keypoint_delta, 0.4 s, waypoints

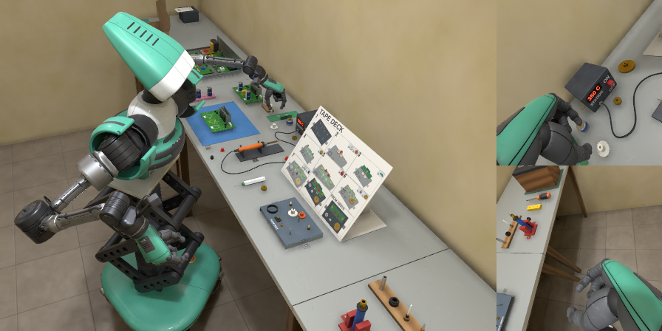R -158 896 839, 53 61 59, 30 52 -80, 15, tips 15 26 124, 15 68 125, 7 44 74, -10 41 66, -22 39 59. L 137 980 1752, 6 100 0, -100 6 -5, 20, tips 14 -22 125, 15 -71 125, 7 -43 74, -10 -40 66, -22 -39 60. Base. Camera 1096, 1 60 80, 100 -2 0

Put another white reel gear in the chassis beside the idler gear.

R500499500500498503502502496t500500500i500500500m500500500r500500500l500500500 L496557512503501501503500502t500500500i500500500m500500500r500500499l500500500 B500500500
